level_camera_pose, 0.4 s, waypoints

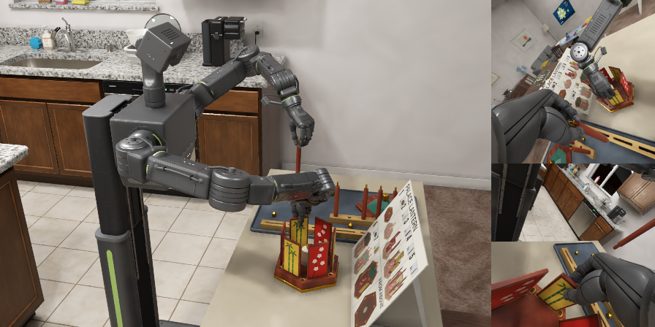R 145 847 1365, -4 100 0, -31 -1 95, 4, tips 11 30 105, 18 47 106, 3 46 105, -8 34 56, -18 33 50. L 157 660 1531, 0 100 0, -59 0 81, 7, tips 13 -28 105, 18 -49 106, 3 -47 105, -8 -34 56, -18 -33 50. Base. Camera 979, -1 43 90, 100 2 0
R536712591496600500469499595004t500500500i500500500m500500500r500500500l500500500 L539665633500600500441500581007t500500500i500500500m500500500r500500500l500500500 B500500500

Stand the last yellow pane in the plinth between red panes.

R536705591496600500472499596010t500496500i500504500m500504500 L539665633500600500441500581000t501488496i499508497m500504498
